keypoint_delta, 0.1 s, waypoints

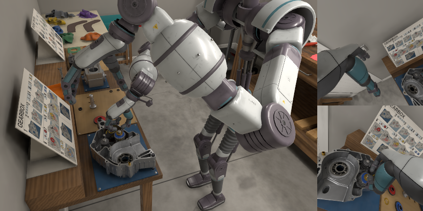R -163 771 807, -4 100 -1, -94 -5 -35, 5, tips 24 40 134, 27 77 135, 8 54 93. L -156 376 547, 0 100 1, 94 -1 35, 119, tips 22 14 152, 30 -130 154, 6 -130 154. Base. Camera 895, 2 61 79, 100 -3 0

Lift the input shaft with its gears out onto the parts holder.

R500507501496500497504500500t500500500i500500500m500500500 L500499501500501499500500499 B500501500
